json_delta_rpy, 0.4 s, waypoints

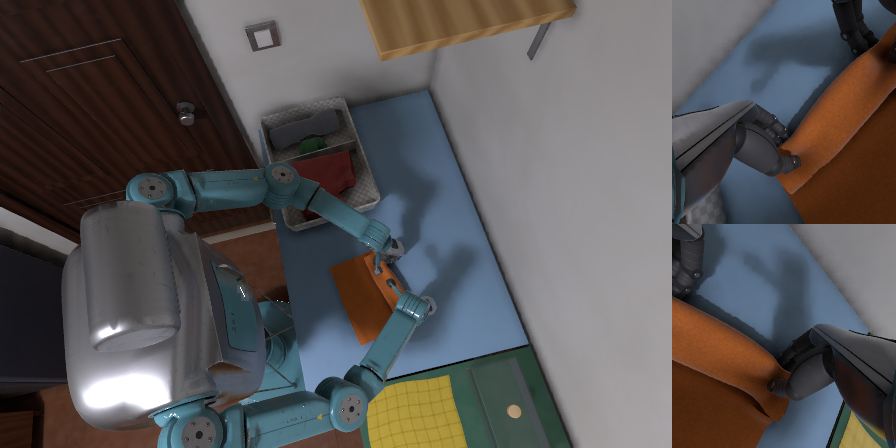R 550 -111 824, -37 1 -93, 93 0 -37, 20, tips 16 28 124, 21 61 126, 4 64 125. L 529 67 825, -38 0 -93, -93 0 38, 21, tips 16 -27 125, 21 -64 125, 4 -61 126. Base. Camera 363 -256 2044, 5 37 -93, 95 -32 -7

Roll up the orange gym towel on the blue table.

{"right": {"position": {"x": -3.4, "y": 0.1, "z": -0.9}, "rotation": {"roll": 0.0, "pitch": -0.1, "yaw": 0.0}, "grip": 0.00, "thumb": {"thumb_x": -0.9, "thumb_y": 7.4, "thumb_z": 0.2}, "index": {"index_x": 0.0, "index_y": -10.1, "index_z": 0.3}, "middle": {"middle_x": 0.0, "middle_y": -7.4, "middle_z": 0.0}}, "left": {"position": {"x": -3.4, "y": 0.0, "z": -0.9}, "grip": 0.00, "thumb": {"thumb_x": -0.9, "thumb_y": -9.6, "thumb_z": -0.6}, "index": {"index_x": 0.0, "index_y": 5.9, "index_z": 0.1}, "middle": {"middle_x": 0.0, "middle_y": 8.0, "middle_z": -0.7}}, "base": {"forward": 0.1, "left": 0.0, "turn_left": 0.0}}
